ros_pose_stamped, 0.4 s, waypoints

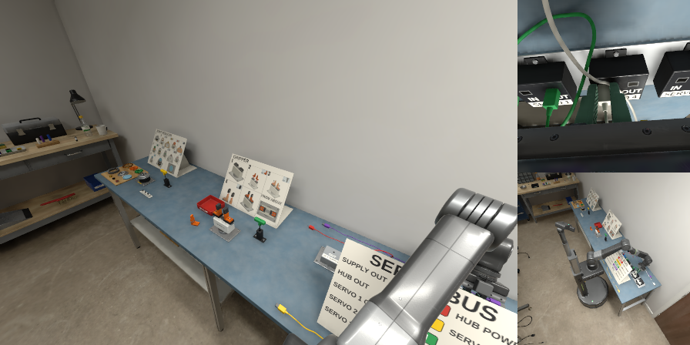R 551 -308 62, -51 0 -86, -1 -100 0, 15. Base. Camera -95 52 755, 71 50 -50, 58 -82 0
pose: {position: {x: 0.5508, y: -0.3079, z: 0.0619}, orientation: {x: -0.964, y: 0.006, z: 0.264, w: 0.000}}
gripper: {position: 0.0147}
base: {forward: 0.0000, left: 0.0000, turn_left: 0.000}

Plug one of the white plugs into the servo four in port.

pose: {position: {x: 0.5506, y: -0.3073, z: 0.0618}, orientation: {x: -0.966, y: 0.006, z: 0.257, w: 0.002}}
gripper: {position: 0.0277}
